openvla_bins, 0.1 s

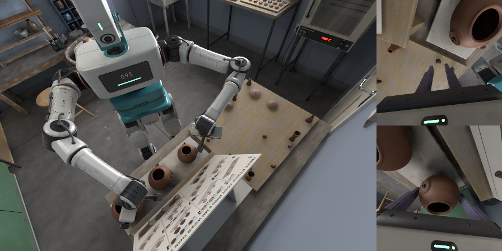R -250 336 700, -35 52 78, -5 82 -57, 128. L 100 56 865, 14 22 96, -98 -12 18, 36. Base. Camera 836, -9 -54 -84

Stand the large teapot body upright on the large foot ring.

128 128 128 129 138 123 255 128 128 128 128 128 128 73 128 128 128
